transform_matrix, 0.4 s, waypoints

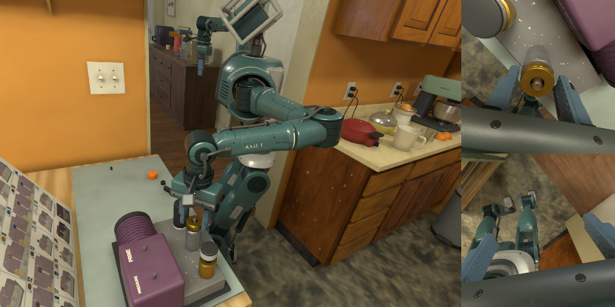R 252 -243 346, 0 0 -100, 0 -100 0, 110. L 181 591 145, 0 0 -100, 94 -35 0, 47. Base. Camera 157 1067 604, -8 -88 -47, -99 1 13
right matrix: 1.000 0.001 0.004 0.252 0.001 -1.000 -0.001 -0.243 0.004 0.001 -1.000 0.346; gripper: 0.110
left matrix: 0.351 0.936 0.003 0.181 0.936 -0.351 -0.002 0.591 -0.001 0.003 -1.000 0.145; gripper: 0.047
base: 0.000 0.000 0.000

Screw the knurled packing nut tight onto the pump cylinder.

right matrix: 1.000 0.001 0.003 0.252 0.001 -1.000 -0.001 -0.243 0.003 0.001 -1.000 0.346
left matrix: -0.554 0.833 0.003 0.181 0.833 0.554 0.002 0.591 0.000 0.003 -1.000 0.146
